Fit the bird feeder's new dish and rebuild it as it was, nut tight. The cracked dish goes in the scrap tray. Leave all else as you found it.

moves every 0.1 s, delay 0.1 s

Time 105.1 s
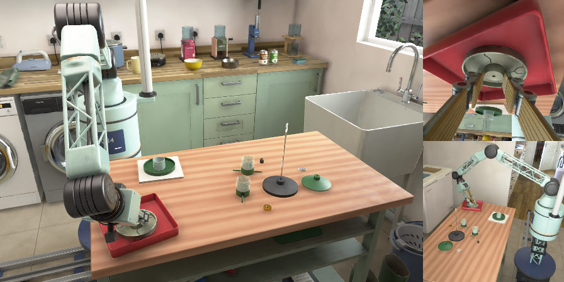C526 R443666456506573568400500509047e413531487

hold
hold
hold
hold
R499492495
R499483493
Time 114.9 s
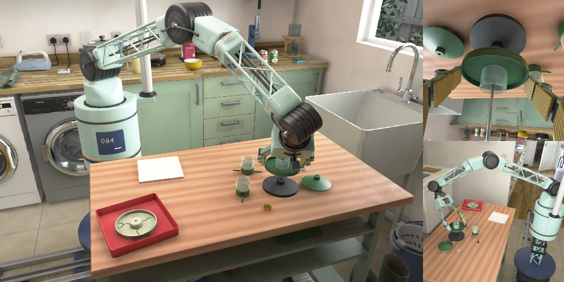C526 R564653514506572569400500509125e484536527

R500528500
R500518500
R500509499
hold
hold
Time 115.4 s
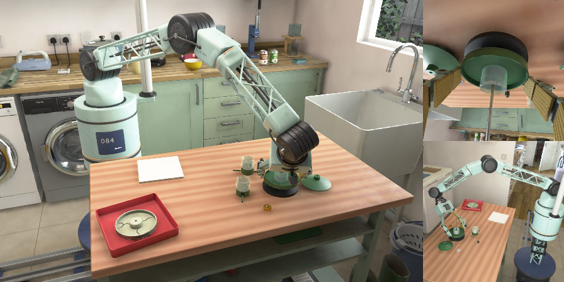C526 R564661514506573568400500509125e485541526

R500501500500500500515
hold
hold
hold
hold
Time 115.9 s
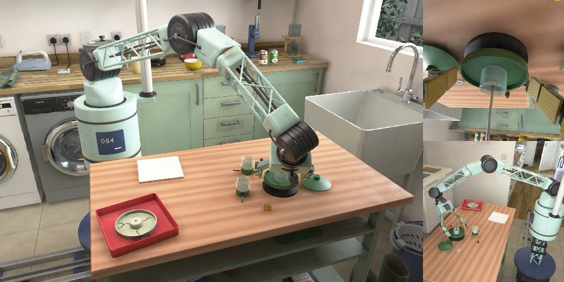C526 R564662514506573568400500509140e485541526

hold
R498489490
R494479479
R484471467
R474473462500500500460
R464476460500500500460
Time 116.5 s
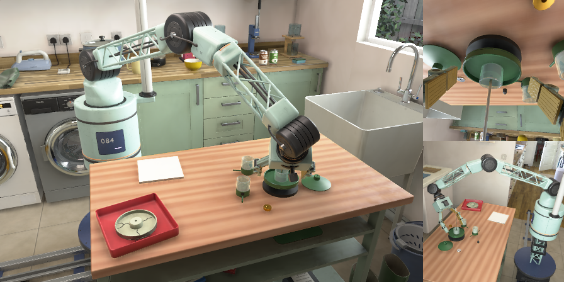C526 R560653504506573568400500509140e479539522

R458482462501500500460
R454488465501499500460
R452492467500499501460
R453496473500499501471
R456502480
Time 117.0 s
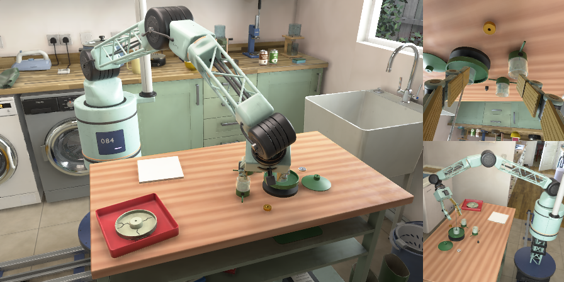C526 R538645485507573568400501510083e465533512

R470511493
R485515505
R496512508
hold
hold
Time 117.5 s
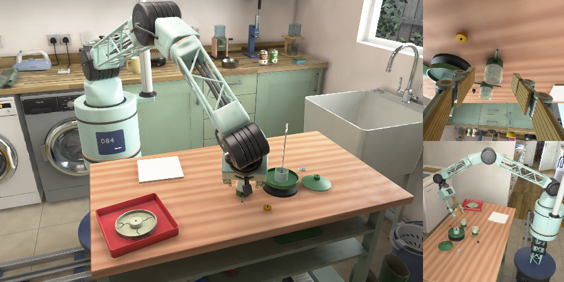C526 R527650484507573568400500509076e461532510

hold
R501508508
R502516515
R503524522
R503526525
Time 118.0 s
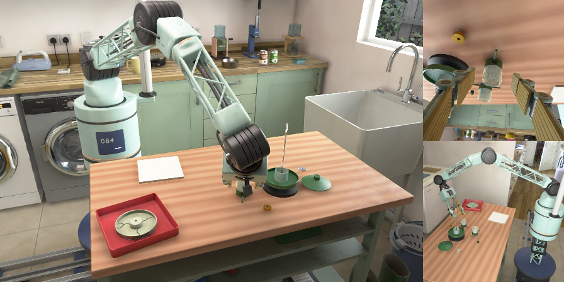C526 R528654487506573568400500509076e463531511

R503527526
R503525524
R501520518
R501514513
R501507507
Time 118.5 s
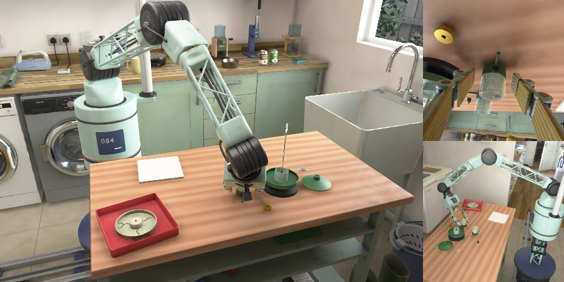C526 R529667499506573568400500509076e467532514

hold
hold
hold
R500500500500500500468
hold
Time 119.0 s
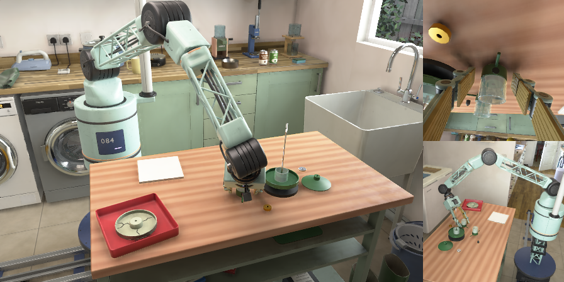C526 R529668500506573568400500509076e467531514

hold
hold
hold
hold
hold
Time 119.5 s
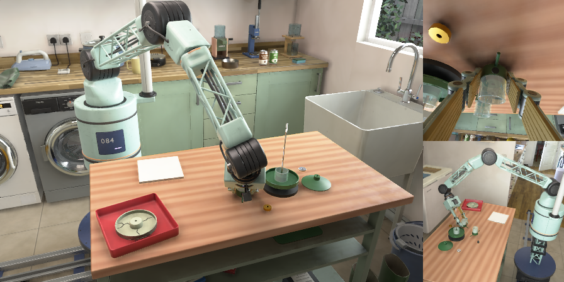C526 R529668500506573568400500509049e467531514

hold
R500486500500500500490
R500470500
R500453500
R502447500
R504442501
